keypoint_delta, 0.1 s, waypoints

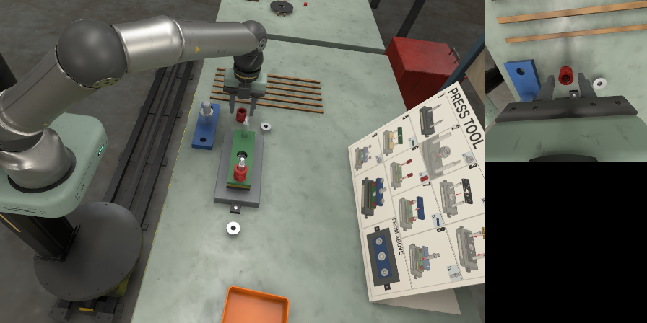R 55 609 659, 0 100 0, 100 0 -9, 46. Base. Camera 649, 7 79 61, 100 -9 0

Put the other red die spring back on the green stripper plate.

R500511501499500502499500500 B500500500
